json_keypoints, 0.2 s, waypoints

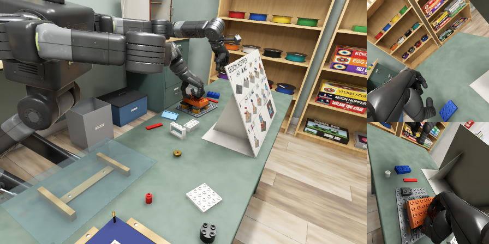R 534 101 810, 1 0 -100, 99 13 1, 3, tips 17 35 105, 18 61 107, 6 43 74, -10 40 66, -22 39 60. L 672 299 894, 0 0 -100, -55 -84 0, 14, tips 17 -27 106, 17 -67 108, 6 -43 75, -10 -40 66, -22 -39 59. Base. Camera 492 -760 1173, 1 87 -49, 100 3 8
{"right": {"points": [531.9, 100.5, 929.8, 522.4, 99.6, 809.7, 544.8, 102.5, 810.0], "thumb": [17.3, 34.5, 105.1], "index": [18.1, 60.7, 106.8], "middle": [6.2, 43.4, 74.0], "ring": [-10.0, 40.2, 66.1], "little": [-21.5, 39.1, 59.8]}, "left": {"points": [672.1, 298.8, 1013.7, 662.5, 285.0, 893.6, 680.9, 313.1, 893.7], "thumb": [16.9, -26.7, 106.1], "index": [17.4, -67.2, 108.0], "middle": [6.4, -43.3, 74.5], "ring": [-10.1, -39.9, 65.8], "little": [-21.6, -39.0, 59.3]}, "base": [0.0, 0.0, 0.000]}

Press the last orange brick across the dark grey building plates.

{"right": {"points": [531.1, 100.4, 917.9, 520.7, 98.9, 797.8, 542.2, 101.7, 797.9], "thumb": [17.3, 36.5, 106.1], "index": [18.0, 62.8, 108.2], "middle": [6.1, 43.4, 74.2], "ring": [-10.1, 40.4, 66.2], "little": [-21.3, 39.1, 59.7]}, "left": {"points": [672.7, 299.0, 1013.1, 663.0, 285.1, 893.1, 681.4, 313.4, 893.1], "thumb": [16.9, -26.6, 106.1], "index": [17.4, -67.1, 108.0], "middle": [6.5, -43.4, 73.8], "ring": [-10.1, -39.9, 65.9], "little": [-21.5, -39.4, 59.4]}}
